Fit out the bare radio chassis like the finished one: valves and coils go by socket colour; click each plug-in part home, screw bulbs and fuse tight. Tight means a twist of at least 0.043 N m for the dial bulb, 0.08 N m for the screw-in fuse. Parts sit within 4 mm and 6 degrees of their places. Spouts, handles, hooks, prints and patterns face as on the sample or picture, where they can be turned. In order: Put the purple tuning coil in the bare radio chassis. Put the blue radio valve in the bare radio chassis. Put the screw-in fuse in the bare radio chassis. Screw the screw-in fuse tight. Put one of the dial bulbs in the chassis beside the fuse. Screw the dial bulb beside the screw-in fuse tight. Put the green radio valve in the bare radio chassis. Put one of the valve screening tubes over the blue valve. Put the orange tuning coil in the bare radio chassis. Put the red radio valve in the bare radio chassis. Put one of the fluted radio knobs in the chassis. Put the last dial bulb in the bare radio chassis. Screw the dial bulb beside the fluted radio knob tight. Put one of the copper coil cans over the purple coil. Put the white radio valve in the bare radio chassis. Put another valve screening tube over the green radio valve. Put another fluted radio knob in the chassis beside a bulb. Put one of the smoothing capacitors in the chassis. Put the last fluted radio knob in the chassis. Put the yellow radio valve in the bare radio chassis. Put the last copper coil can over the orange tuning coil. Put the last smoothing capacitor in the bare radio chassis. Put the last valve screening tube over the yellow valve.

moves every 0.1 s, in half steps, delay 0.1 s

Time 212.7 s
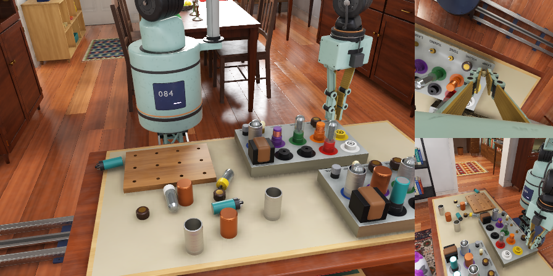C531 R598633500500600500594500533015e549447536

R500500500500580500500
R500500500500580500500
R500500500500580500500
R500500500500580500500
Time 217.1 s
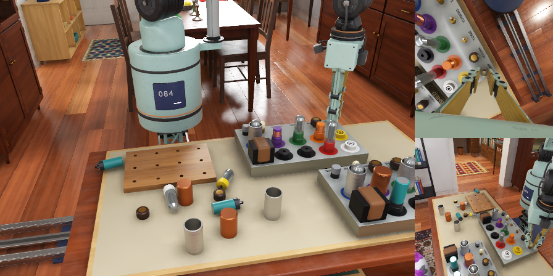C531 R598634500500600500542500591024e549447535

R500500500500430500500
R500500500500462500500
R500500500500490500500
hold
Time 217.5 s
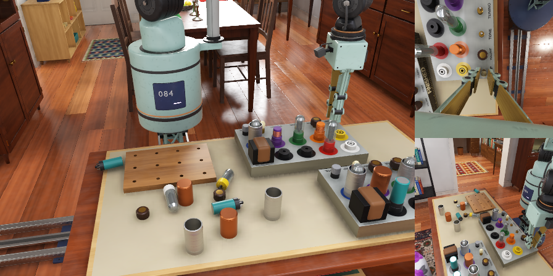C531 R598634500500600500504500600024e549447535

hold
R500500500500500500485
hold
hold
hold
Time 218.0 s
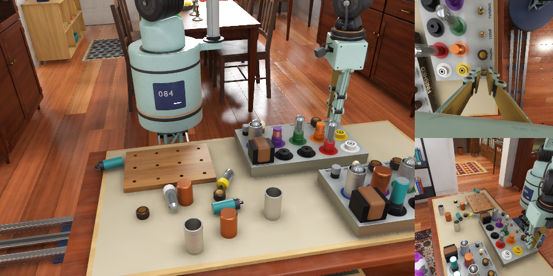C531 R598634500500600500504500600016e549447535

hold
hold
R500500500500510500500
R500500500500540500500
R500500500500568500500
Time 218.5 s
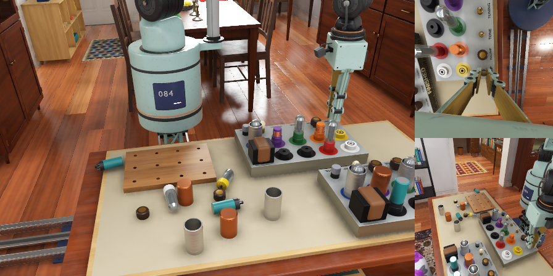C531 R598634500500600501507499600015e549447535

R500500500500578500500
R500500500499578502500
R500500500499576502500
R500500500500576500500
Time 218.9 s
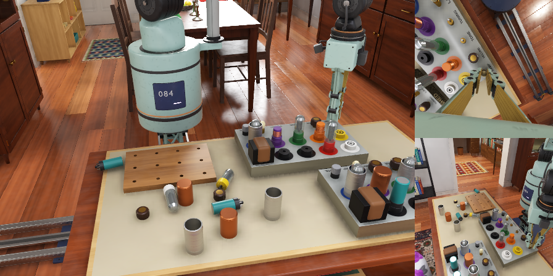C531 R598634500500600500559500581015e549447536

R500500500501578498500
R500500500500578500500
R500500500499576502500
R500500500500578500500
